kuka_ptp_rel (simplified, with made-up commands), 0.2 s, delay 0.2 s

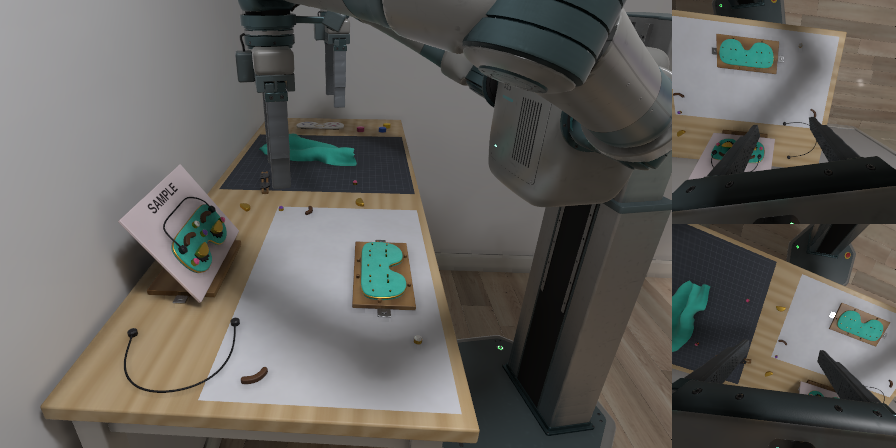R joints 121 49 -92 119 -62 98 -108, 468 -232 297, 0 0 -100, 0 100 0, 128. L joints 117 36 -99 92 -68 97 -122, 615 204 289, 0 0 -100, -5 100 0, 92. Torso joints 621. Base. Camera 621 823 516, -13 -88 -47, -99 15 0

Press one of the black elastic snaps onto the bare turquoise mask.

R: PTP_REL {A1 0.05, A2 0.01, A3 0.02, A4 0.01, A5 0.05, A6 0.03, A7 0.01}
L: PTP_REL {A1 -2.30, A2 -0.90, A3 -2.86, A4 -1.23, A5 -1.94, A6 -4.17, A7 15.03}
L: GRIP(29.5)
